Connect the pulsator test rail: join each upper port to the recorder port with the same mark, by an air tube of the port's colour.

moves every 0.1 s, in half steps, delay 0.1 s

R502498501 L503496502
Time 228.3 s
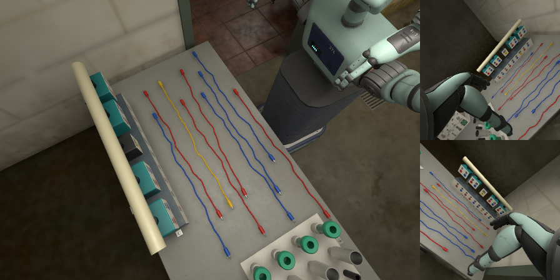C570 R535620398500600500410500456081t513490603i518589604m503590605e536605474 L573603321500600500590500544081t513510603i518411604m503410605e638610299

R500504500 L499504502
R497520501e502514504 L496520499e503514502
R497530501e507526504 L496530499e504526505
R501526503e504528501 L498528499e493534500
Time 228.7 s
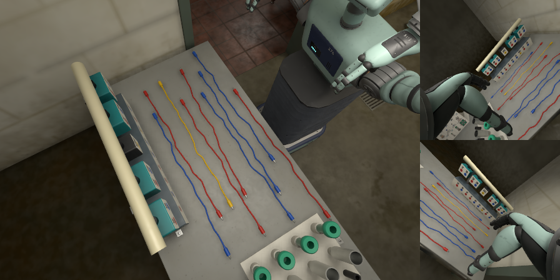C570 R534624398500600500410500456081t513490603i518589604m503590605e536606475 L572607320500600500590500544081t513510603i518411604m503410605e639611299

R505508503e506514502 L497514501500500500500e491522496
R508494505e506500502 L502502504
hold
L507496504
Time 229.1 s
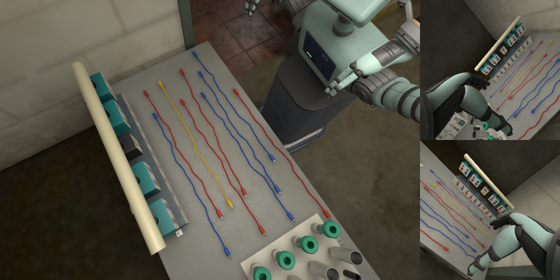C570 R535626398500600500410500456081t513490603i518589604m503590605e538610475 L571610320500600500590500544081t513510603i518411604m503410605e638616299

hold
hold
Lm500501500
Li498500500m500516499
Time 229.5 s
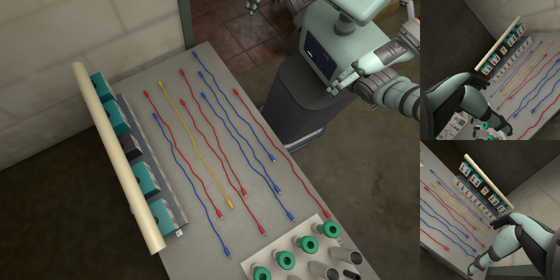C570 R535626398500600500410500456081t513490603i518589604m503590605e538610476 L571610320500600500590500544081t513510603i518411604m503411605e638616299

Li497500500m500537488
Li496500500m501548468
Li497500500m502537463
Li498500500m501518471
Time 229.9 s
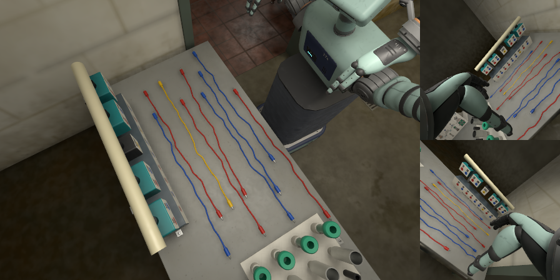C570 R535626398500600500410500456081t513490603i518589604m503590605e538610476 L571610320500600500590500544065t513510603i515411604m504454586e638615299

Lm501505487
Lm500502494
Lm500500496
Rm500499500
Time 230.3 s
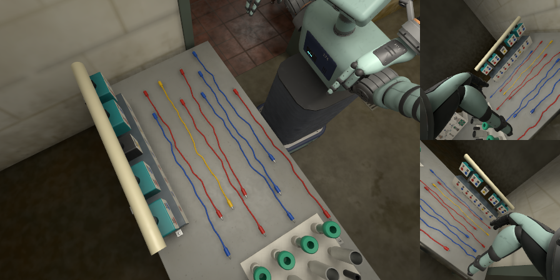C570 R535626398500600500410500456081t513490603i518589604m503590605e538610476 L571610320500600500590500544061t513511603i513411604m505464564e638615299

Ri498500500m500484499
Ri496500500m500463488
Ri496500500m501452468
Ri497500500m502463463
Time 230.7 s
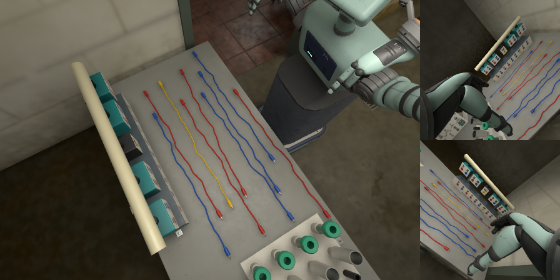C570 R535626398500600500410500456074t513490603i515589604m503564600e538610476 L571610320500600500590500544061t513511603i513411604m505463563e638615299

Rm502482471
Rm501495487
Rm500498494
Rm500500496
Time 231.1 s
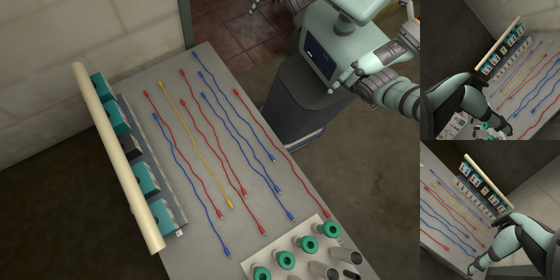C570 R535626398500600500410500456061t513490603i513589604m505536566e538610476 L571610320500600500590500544061t513511603i513411604m505463563e638615299

L496500499
L474514488498494496500
L439540469491486492500e464498500
L402572448484480487500e445502500
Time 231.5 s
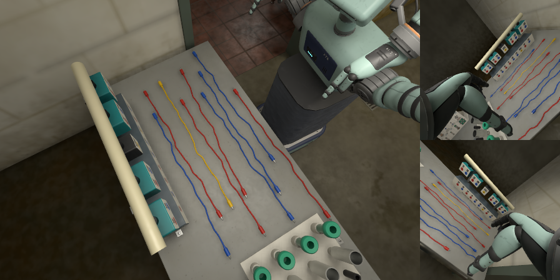C570 R535626398500600500410500456061t513489603i513589604m505537563e538609476 L565615316504600498587498549061t513511603i513411604m505463563e634615299

L377606429475478484500e423508500
L367638411465480480500e408520497
L374662401455488478500e401534495
L390676402449500476500e401546495
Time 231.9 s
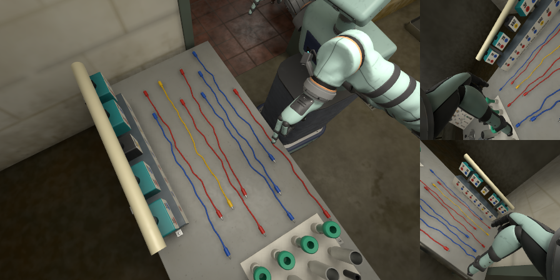C570 R535626398500600500410500456061t513489603i513589604m505537563e538610476 L540639299519596480579497561061t513511603i513411604m505463563e621617299

L412676411450510474500e408556495
L436664427454520475500e423560493
L456638447464524479500e436556496
L474600466475520484500e456544498
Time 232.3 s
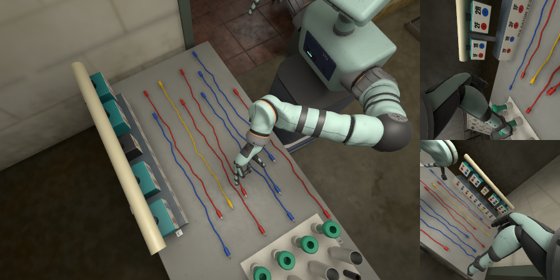C570 R535626398500600500410500456061t513489603i513589604m505537563e538609476 L522676280534577446584501554061t513511603i513411604m505463563e601628298

L488556485485514490500
L498520496
L502500501
hold
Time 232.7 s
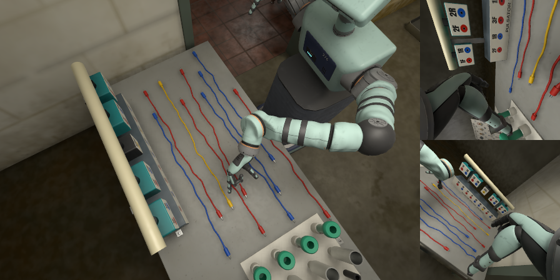C570 R535626398500600500410500456061t513489603i513589604m505537563e538609476 L520687276534570437588500547061t513511603i513411604m505463563e596634298

hold
hold
hold
L503494502
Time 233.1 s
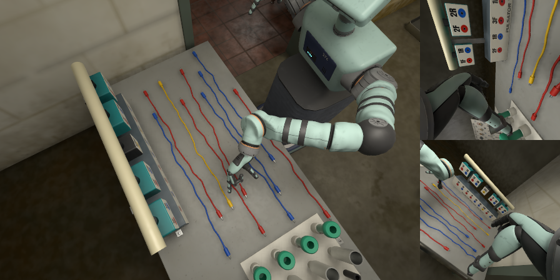C570 R535626398500600500410500456061t513489603i513589604m505537563e538610476 L520687276533570437588500547061t513511603i513411604m505463563e596634298

hold
hold
R502498501
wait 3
R503502499498500496500
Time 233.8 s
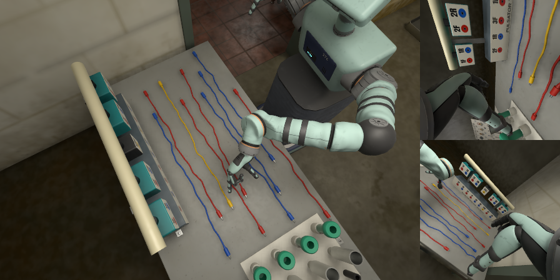C570 R535626398500600500410500456061t513489603i513589604m505537563e538610476 L520686276533570437588500547061t513511603i513411604m505463563e596634298

R504508493495502490500e493506500
R503516488492504483500e491506499
R505522482488506475500e488510500
R506528476484510466500e484514499
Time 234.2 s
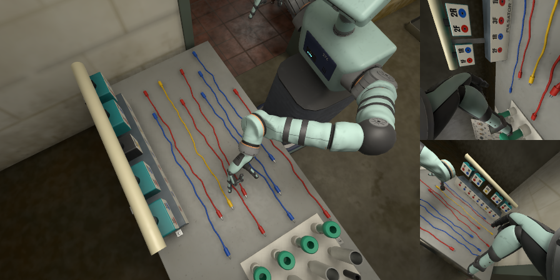C570 R536629395510599495410507458061t513489603i513589604m505537563e536611476 L520686276533570437588500547061t513511603i513411604m505463563e596634298

R509532472482514457500e481518500
R514532468479518448500e479520503
R518530462474526438500e476522504
R520522458472534426500e476524504
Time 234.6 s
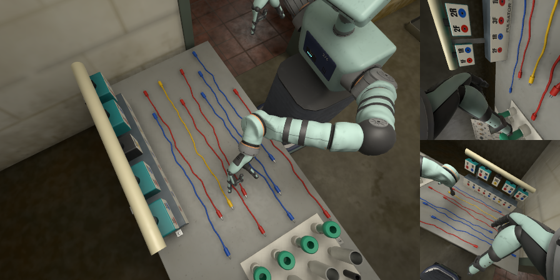C570 R538636389538591481411530464061t513489603i513589604m505537563e533614476 L520686276533570437588500547061t513511603i513411604m505463563e596634298

R518514454472542415500e475528505
R508504448474552401500e472532506
R492492447476562391500e474534507
R470484447481572380500e475536510
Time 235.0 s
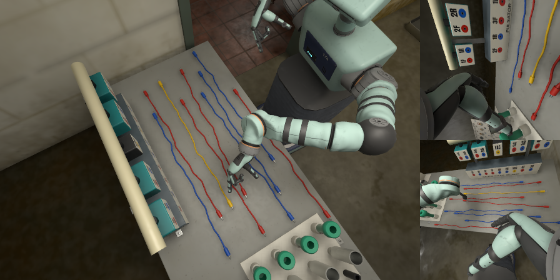C570 R543638377572546448437575479061t513489603i513589604m505537563e528619478 L520686276533570437588500547061t513511603i513411604m505463563e596634298

R439480451486580369500e475538510
R406486458491586360500e476538511
R372504469494592352500e478538512
R342526482494598348500e479538510
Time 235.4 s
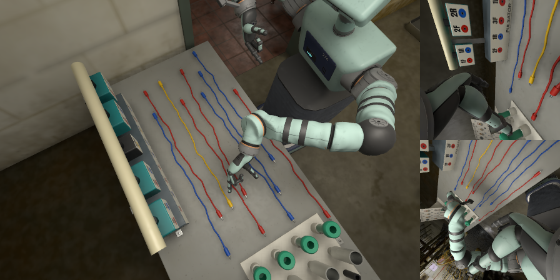C570 R528633364536478409519597484061t513489603i513589604m505537563e524626480 L520686276533570437588500547061t513511603i513411604m505463563e596634298

R320552501494602348500
R318576522492604359500
R333588539490606374500
R356590552490604395500
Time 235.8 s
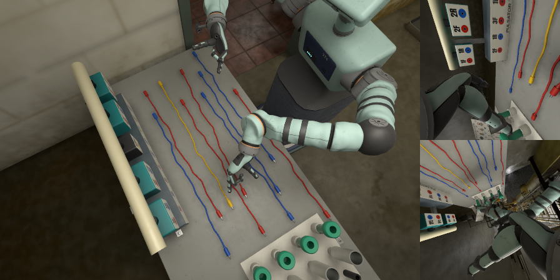C570 R482647365430497428569524432061t513489603i513589604m505537563e519634481 L520686276533570437588500547061t513511603i513411604m505463563e596634298

R381586561491600415500
R406578570492596432500e488504471
R426570576493592445500e491496466
R449562579494588455500
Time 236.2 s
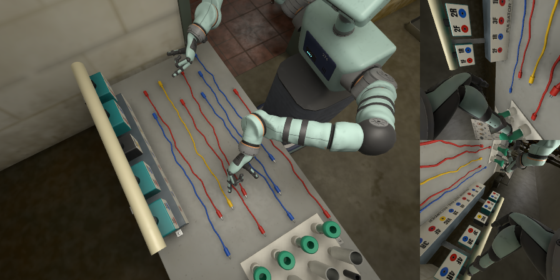C570 R456668381412547490506490401061t513489603i513589604m505537563e517635476 L520686276533570437588500547061t513511603i513411604m505463563e596634298

R466554578494582465500
R478546577499576473500
R491536573501568479500
R501526565503560485500
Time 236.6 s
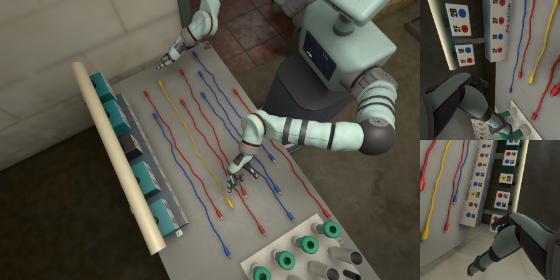C570 R449681400435568535447493416061t513489603i513589604m505537563e516635472 L520686276533570437588500547061t513511603i513411604m505463563e596634298

R505518554504552491500
R508512546503544495500
R509506537504536498500e494504480
R507502529504526498500e493510486
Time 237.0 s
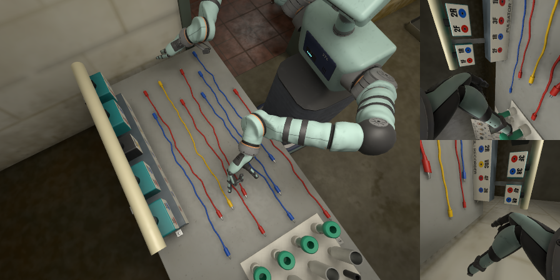C570 R450686411455571555421498438061t513489603i513589604m505537563e516634469 L520686276533570437588500547061t513511603i513411604m505463563e596634298

R506500520504518498500e494508487
R505500510503510499500e497502486
hold
hold
